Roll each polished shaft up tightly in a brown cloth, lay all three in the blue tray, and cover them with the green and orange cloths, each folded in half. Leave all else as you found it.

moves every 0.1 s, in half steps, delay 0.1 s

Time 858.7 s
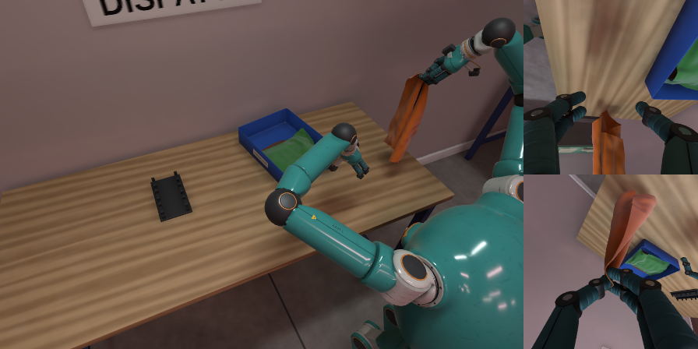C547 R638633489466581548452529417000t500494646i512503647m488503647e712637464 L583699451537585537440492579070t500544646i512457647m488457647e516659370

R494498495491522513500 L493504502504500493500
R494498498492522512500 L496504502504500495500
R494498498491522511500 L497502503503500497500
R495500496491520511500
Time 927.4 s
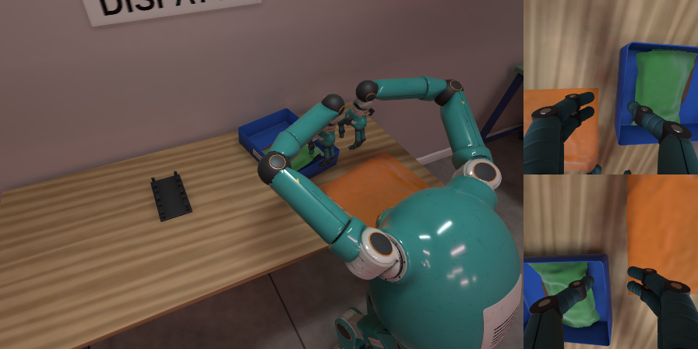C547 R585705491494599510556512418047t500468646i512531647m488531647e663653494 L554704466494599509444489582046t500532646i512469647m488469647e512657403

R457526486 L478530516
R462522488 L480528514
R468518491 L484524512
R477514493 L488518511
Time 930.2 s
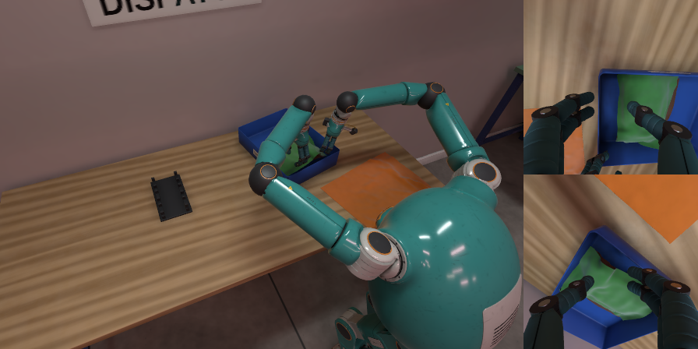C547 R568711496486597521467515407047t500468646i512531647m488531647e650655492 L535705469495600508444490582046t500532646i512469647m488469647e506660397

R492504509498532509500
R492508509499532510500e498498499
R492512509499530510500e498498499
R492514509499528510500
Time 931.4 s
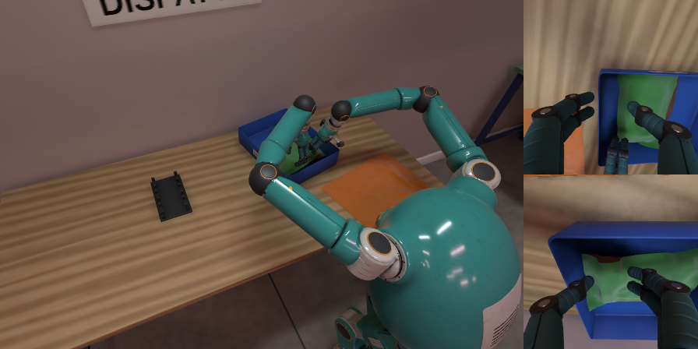C547 R563721501482595527419501441047t500468646i512531647m488531647e648660493 L535705469495600508444490583046t500532646i512469647m488469647e506660397

R496532505499506502500
R497520503499504502500
hold
hold
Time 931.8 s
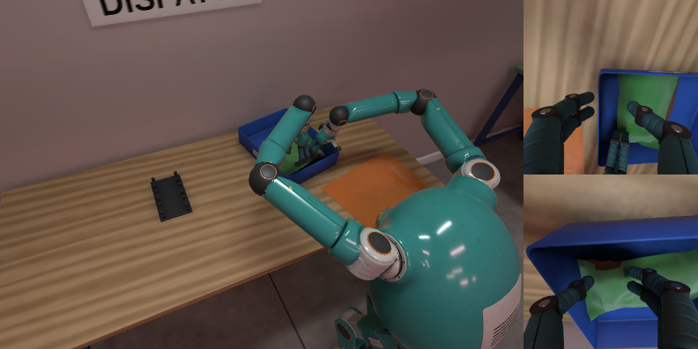C547 R563726502482595526417500444047t500468646i512531647m488531647e647662494 L535705469495600508444490583046t500532646i512469647m488469647e506660397

hold
R500504500
R499508502
R500514503e496500499
R500518503
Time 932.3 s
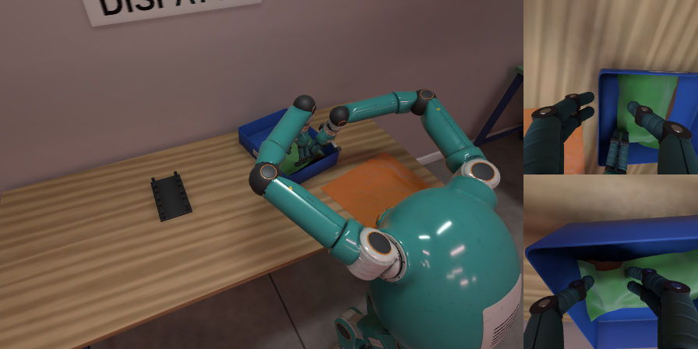C547 R562727502482595526417500444047t500468646i512531647m488531647e647662494 L535705469495600508444490583046t500532646i512469647m488469647e506660397

R497518503
R499520504
R500514503
R502510501
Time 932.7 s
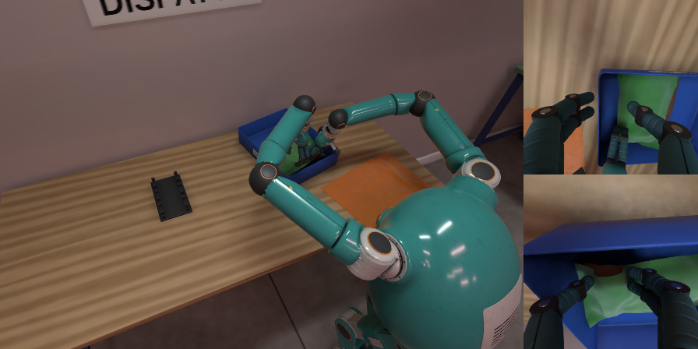C547 R562731503482595526417500444047t500468646i512531647m488531647e646664494 L535706469495600508444490583046t500532646i512469647m488469647e506660397

R500506500
hold
hold
hold
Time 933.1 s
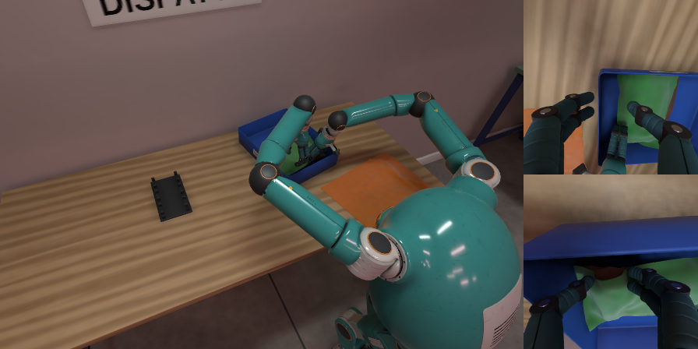C547 R562732503482595527417500444046t500468646i512531647m488531647e646664494 L535705469495600508444490583046t500532646i512469647m488469647e506660397

Rt500505500i500495500m500495500
hold
Rt500505500i500495500m500495500
Rt500505500i500495500m500495500
Rt500505500i500495500m500495500
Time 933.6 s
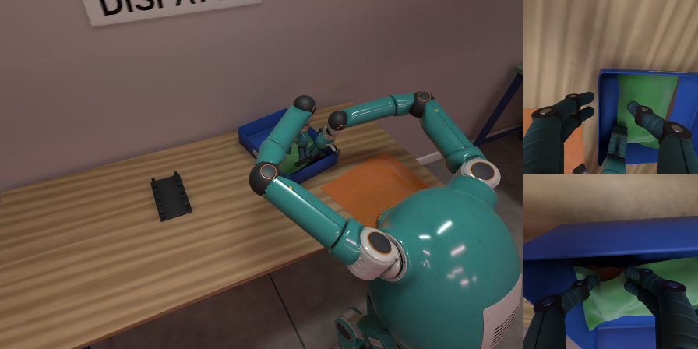C547 R562732503482595527417500444035t500473646i512526647m488526647e646664494 L535705469495600508444490583046t500532646i512469647m488469647e506660397

Rt500505500i500495500m500495500
Rt500505500i500495500m500495500
Rt500505500i500495500m500495500
Rt500505500i500495500m500495500
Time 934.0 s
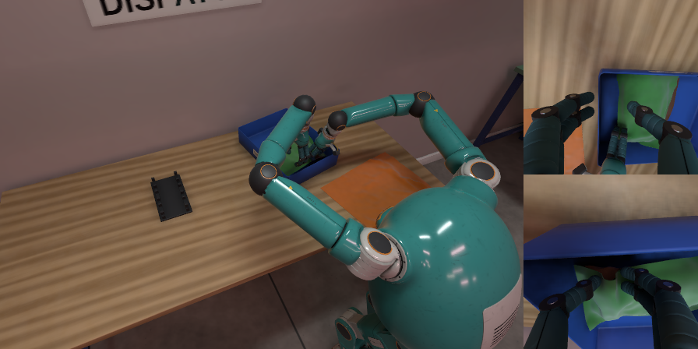C547 R562732503482595527417500444024t500479646i512520647m488520647e646664494 L535705469495600508444490583046t500532646i512469647m488469647e506660397

Rt500505500i500495500m500494500
Rt500505500i500495500m500494500
Rt500505500i500495500m500494500
Rt500505500i500495500m500494500
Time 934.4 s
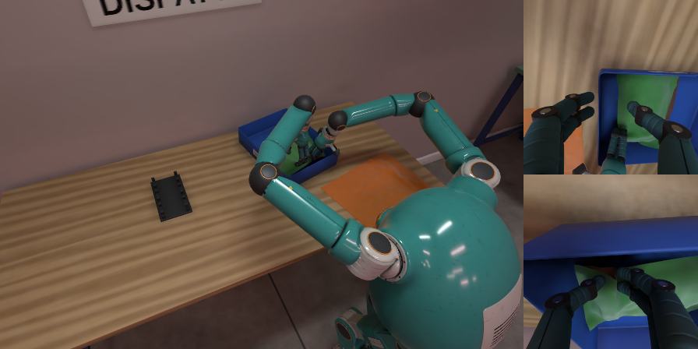C547 R562732503482595527417500444012t500485646i512515647m488514647e646664494 L535705469495600508444490583046t500532646i512469647m488469647e506660397

Rt500505500i500495500m500494500
Rt500505500i500495500m500494500
Rt500505500i500495500m500494500
Rt500505500i500495500m500494500
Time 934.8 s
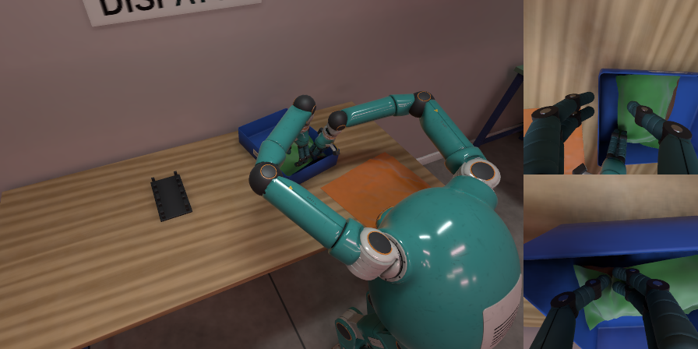C547 R562732503482595527417500444001t500491646i512509647m488508647e646664494 L535705469495600508444490583046t500532646i512469647m488469647e506660397

Rt500506500i500494500m500493500
Rt500507499i500493499m500492499
Rt500502499i500492499m500493498
Rt500507497i500494498m500493497
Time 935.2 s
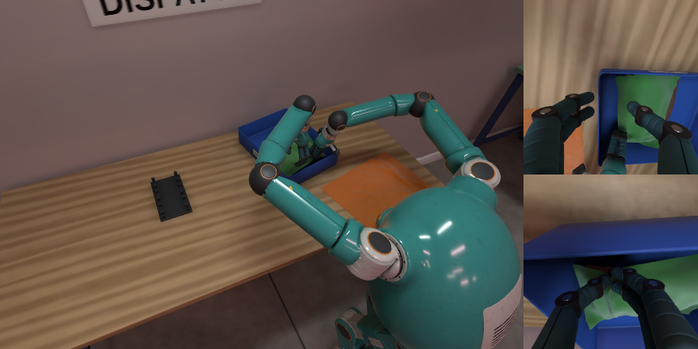C547 R562732503481595527417500444000t500491648i512507648m488506649e646664494 L535705469495600508444490583046t500532646i512469647m488469647e506660397

Rt500512495i500492496m500489495
Rt500517493i500490495m500487494
Rt500517492i500489494
Rm500486494
Ri500494497
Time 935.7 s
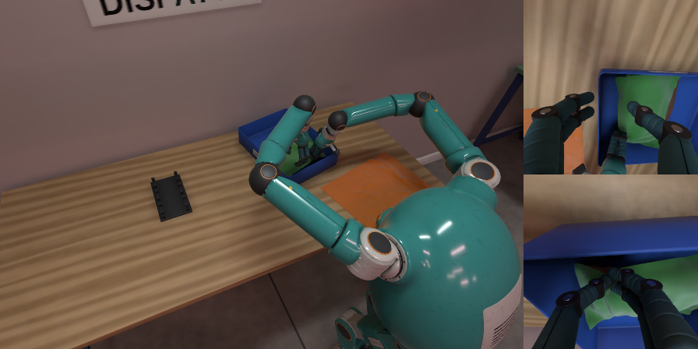C547 R562732503482595527417500444000t500494646i512501645m488505648e646664494 L535705469495600508444490583046t500532646i512469647m488469647e506660397

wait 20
R499496502
R499492502498500499500
R499488502497500497500
R497484500497500497500
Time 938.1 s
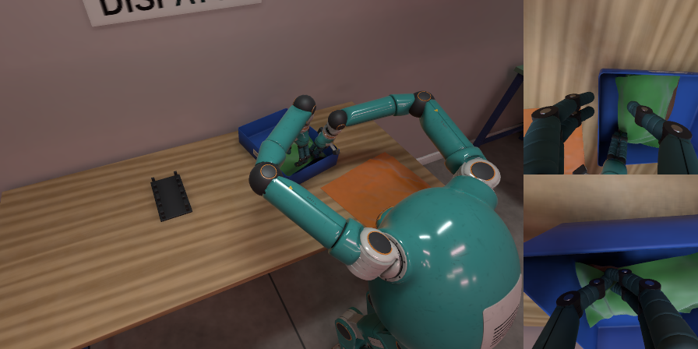C547 R562731503482595526417500444000t500494646i512500645m488505648e646664494 L535705469495600508444490583046t500532646i512469647m488469647e506660397

R497480500495500496500
R497480500495500496500
R499482502495500496500
R499484502495500496500
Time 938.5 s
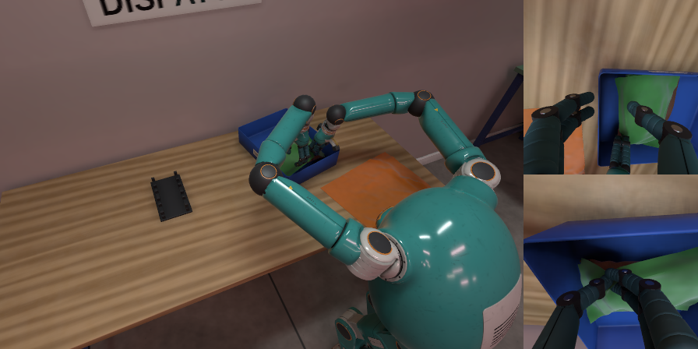C547 R562727503485596523417500444000t500494646i512500645m488505648e645663493 L535705469495600508444490583046t500532646i512469647m488469647e506660397

R499486502
R499490502498500499500
hold
hold
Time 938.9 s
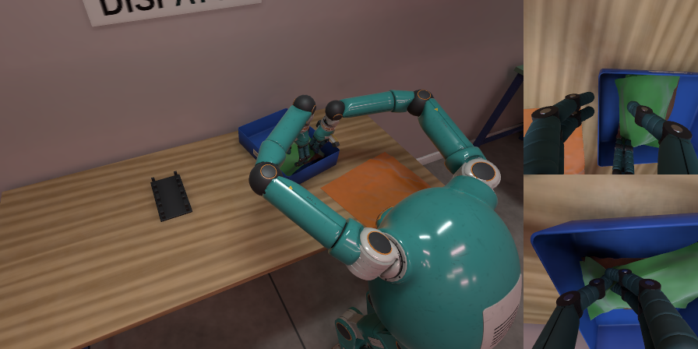C547 R562724503486597521417500444000t500494646i512500645m488505648e644662493 L535705469495600508444490583046t500532646i512469647m488469647e506660397

hold
R499496502
R499492502
R499488502497500500500
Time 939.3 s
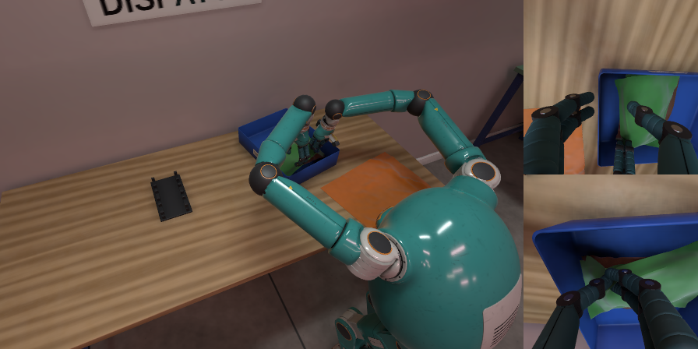C547 R561724504486597521417500444000t500494646i512500645m488505648e644662493 L535705469495600508444490583046t500532646i512469647m488469647e506660397

R497486503
R496482505497500497500
R496480505
R495478503497500497500
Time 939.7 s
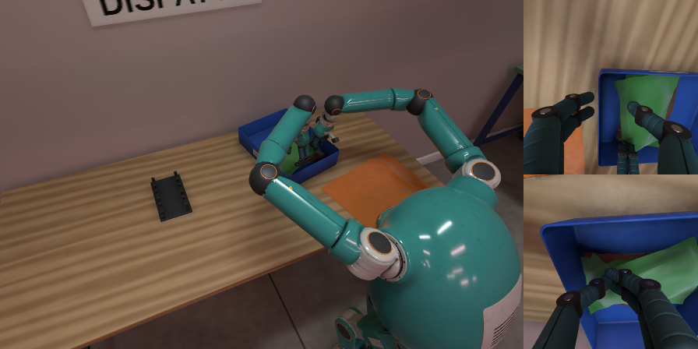C547 R561720504487597519417500444000t500494646i512500645m488505648e643661492 L535705469495600508444490583046t500532646i512469647m488469647e506660397

R495478503497500497500
R495474506497500497500
R495472506497500497500e487484491
R495472506497500497500
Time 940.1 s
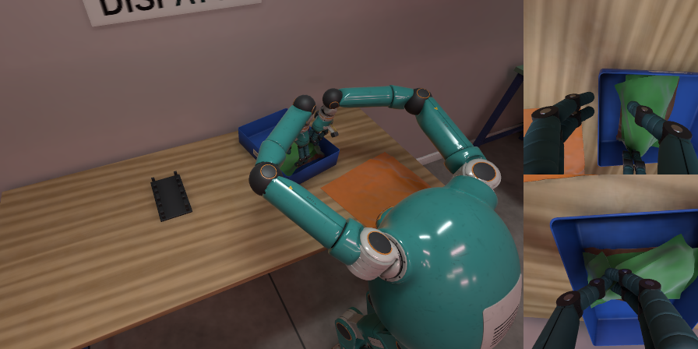C547 R560714505489598516417500444000t500494646i512500645m488505648e640658491 L535705469495600508444490583046t500532646i512469647m488469647e506660397

R493472505
R495472506498500499500
R495470506498500499500
R495472506
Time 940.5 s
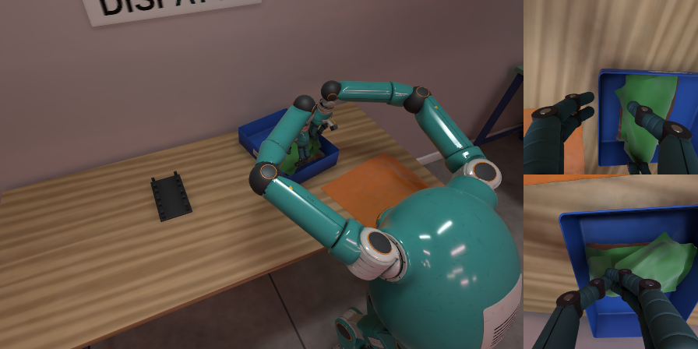C547 R559708506490599514417500444000t500494646i512500645m488505648e638656489 L535706469495600508444490583046t500532646i512469647m488469647e506660397

R493474505498500499500
R493474505
R495474506
R495476506
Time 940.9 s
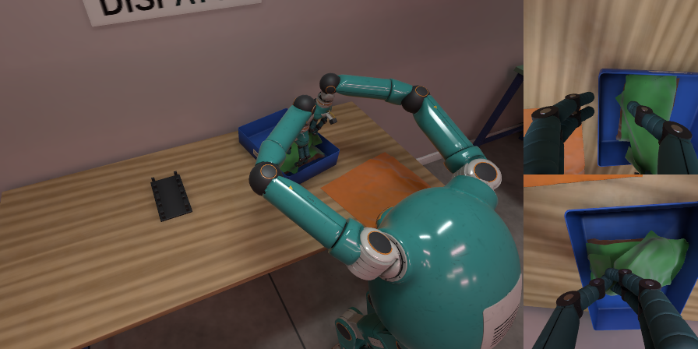C547 R557703507491599513417500444000t500494646i512500645m488505648e636655488 L535705469495600508444490583046t500532646i512469647m488469647e507660397

R495480503498500499500
R495482503
R496484505
R499488504
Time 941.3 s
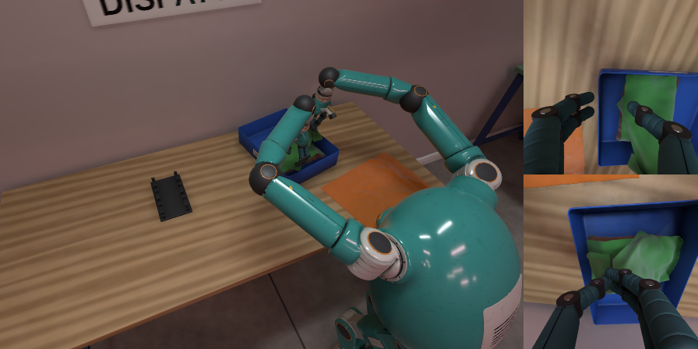C547 R556698508491599512417500444000t500494646i512500645m488505648e633653486 L535705469495600508444490583046t500532646i512469647m488469647e507660397

R499492502
R499496502
hold
hold
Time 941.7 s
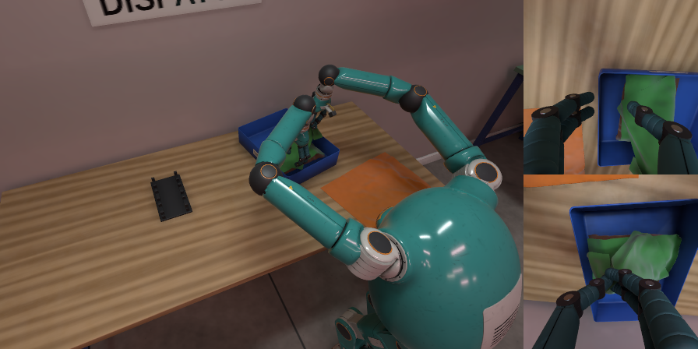C547 R556697509491599513417500444000t500494646i512500645m488505648e633653485 L535705469495600508444490583046t500532646i512469647m488469647e507660397

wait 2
R500496500 L501500498503498500500t500498500i500501500m500502500
R497494500 L503498500505496497500t500494499i500505499m500505499
R497490500 L503496500507496495500t500498500i500502500m500502500
R498488499 L504498498508494494500t500493499i500506499m500506499
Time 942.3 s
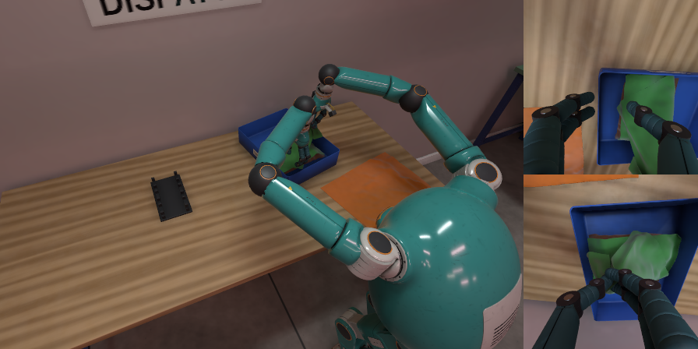C547 R556697509491599513417500444000t500494646i512500645m488506648e633653485 L535705469495599510443489581042t500530645i512470647m488471647e506660396

R497486500 L504498498509492492500t500501500i500500501m500500501
R497484500502502501500 L504496498511490491500
R497482500 L506496500514488491500m500498500
R497478500502500501500 L507494498515488489500i500499500
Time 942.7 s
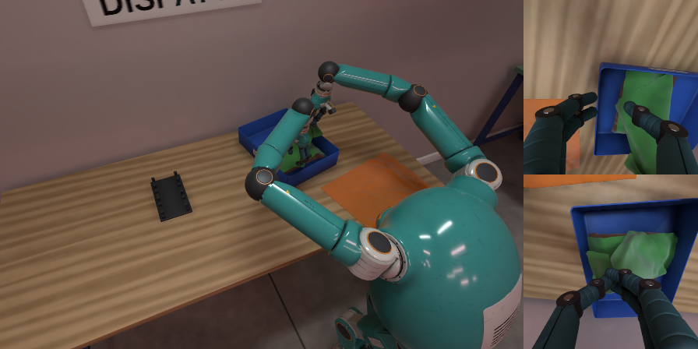C547 R555693509491599513417500444000t500494646i512500645m488506648e631651484 L536704469501598518437486576039t500528645i512472647m488473647e503661391

R496478499 L507496498516488488500
R496476499502500501500e495486490 L507496498518486486500
R496476499e495482488 L508494499519484487500
R497474500503500500500 L510494498519484487500
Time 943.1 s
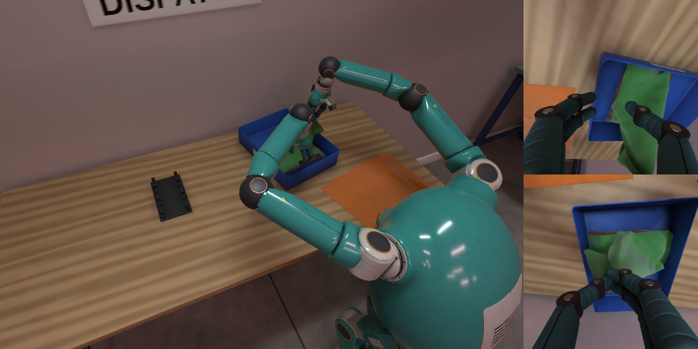C547 R555689509490599514417500444000t500494646i512500645m488506648e631649482 L538703469506595529429484569040t500529645i512472647m488472646e500663386

R496474499504500501500 L510494498520486486500
R496474499 L508496497519484485500
R496472499502500501500 L508494497520484486500
R497472497502500501500 L510494498520484486500
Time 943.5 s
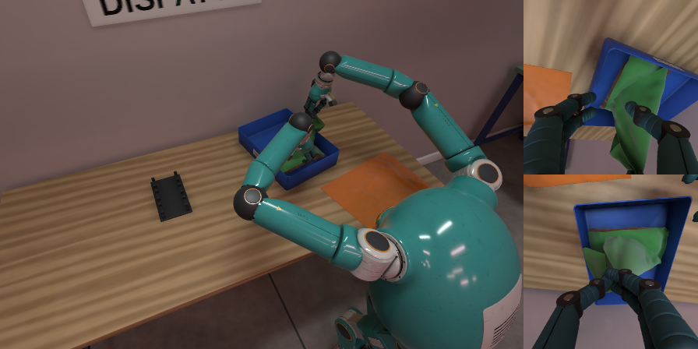C547 R554683508489598516417500444000t500495646i512500645m488506648e629646479 L540702469512588545419482556040t500529645i512472647m488472646e496665377

R497472497503500503500 L510496498522484484500
R497472497503500503500 L510494498522482484500
R497472497503500503500 L510494498520482486500
R497472497504500501500 L510496501520484486500
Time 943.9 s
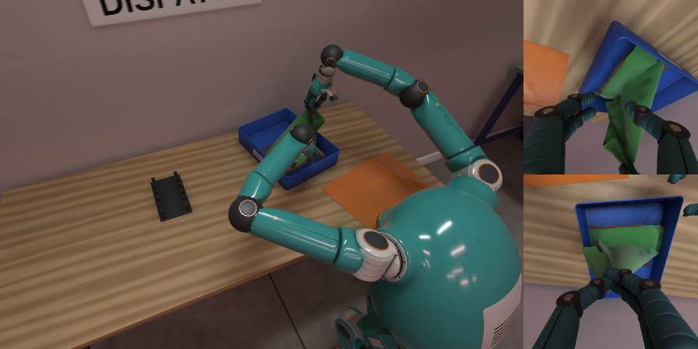C547 R553677508488598517417500444000t500495646i512500645m488506648e628644478 L542700468515579559412484544040t500529645i512472647m488472646e494667372

R497472497506500502500 L510496501520484486500
R498474496 L510496498519486485500
R500476497503500503500 L510496498518486486500
R498476496503500503500 L508496499518486489500
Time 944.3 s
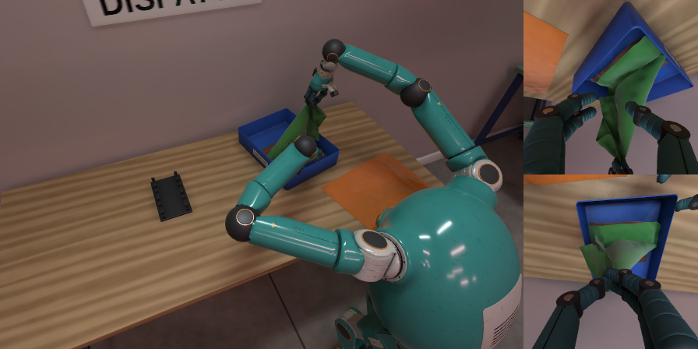C547 R553671507486597520417500444000t500495646i512500645m488506648e628641476 L545699468515567573405489530040t500529645i512472647m488472646e492670365

R498478496503500503500 L508496499518486489500
R498480496503500503500 L507496498516488488500
R500482497 L507498498514488491500e498508493
R500482497502500501500 L506498500512488492500
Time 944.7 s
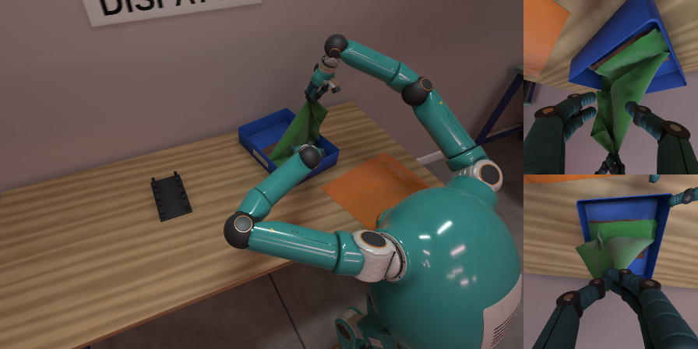C547 R552667506484596522417500444000t500495646i512500645m488506648e628639475 L546698468513557581402494520040t500529645i512472647m488472646e491672363

R500484497502500501500 L506498500512490492500
R498488499503500500500 L506498500509494492500
R498490499503500500500 L506498500508496494500
R498494499502500501500 L503498500505496497500
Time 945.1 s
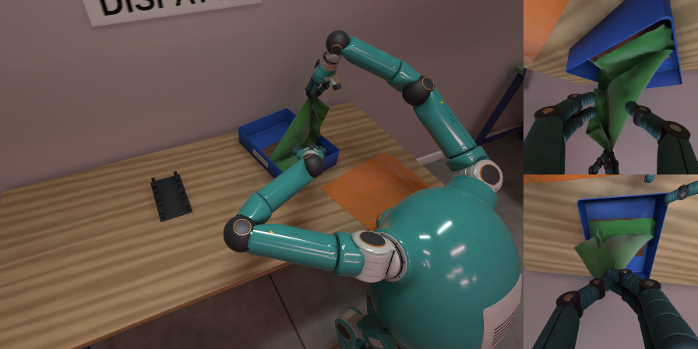C547 R552663506484596524417500444000t500495646i512500645m488506648e627638473 L548697468511549587401499513040t500529645i512472647m488472646e491675363

R500496500
L500500500501498498500
hold
L500500500500500500500
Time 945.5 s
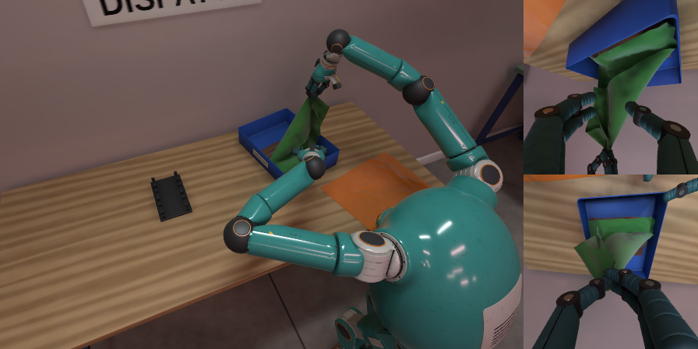C547 R552662506483596524417500444000t500495646i512500645m488506648e627637473 L548697468510547588401500511040t500529645i512472647m488472646e491676363

hold
hold
hold
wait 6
L506498502500496500500t500498500i500503499m500502500
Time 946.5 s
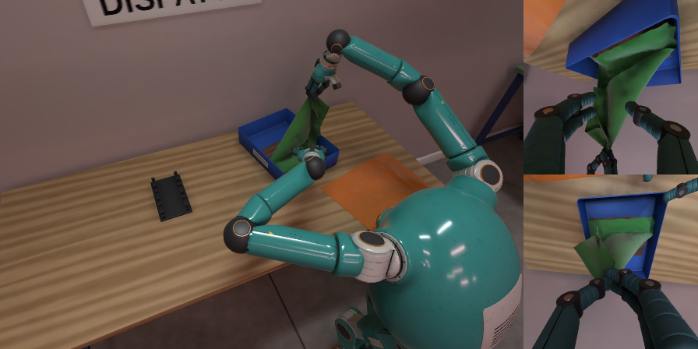C547 R552662506483596524417500444000t500495646i512500645m488506648e627637473 L548697468510547588401500511040t500529645i512472647m488472646e491676363

L512496508500492500500t500496500i500505499m500505500
L519494514502488501500i500505500
L524492518502486501500t500499500i500501500m500501500
L528494522502482501500t500495499i500504499m500503499
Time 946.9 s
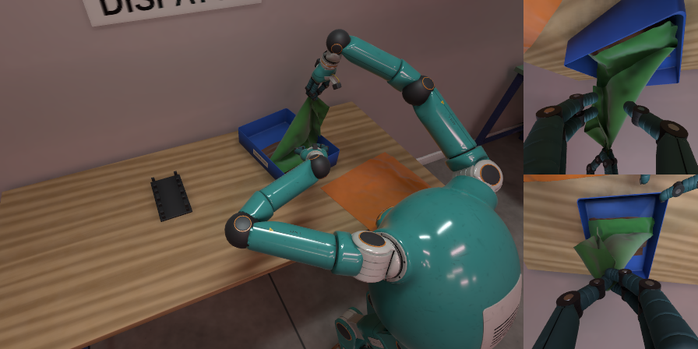C547 R552662506483596524417500444000t500495646i512500645m488506648e627637473 L551696470504547588400500504032t500526645i512476646m488476646e492677372

L530494526502478501500t500499500i500501500m500501500e525528589
L529494531500476500500t500495499i500504499m500505499e536536596
L529496534501476498500t500502501i500499501m500499501e546534593
L531496538503474500500t500497500i500502500m500502500
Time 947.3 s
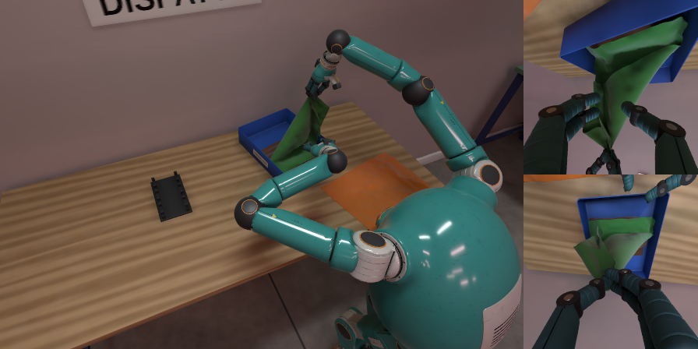C547 R552662506483596524417500444000t500495646i512500645m488506648e627638473 L556695476492546588400500491028t500523645i512478646m488478646e497682387

L529500539502474501500t500502501i500499501m500498501
L527498539502474501500
L522500538502476501500
L519504538502480501500
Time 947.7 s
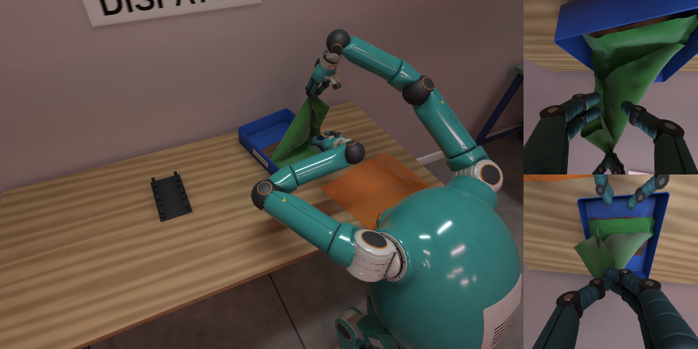C547 R552662506483596524417500444000t500495646i512500645m488506648e627637473 L563694485473545585405500470029t500524645i512478647m488477647e512684408

L515508540502482501500
L511514539502486501500
L505514537503488500500
L502514528501492498500e524516518
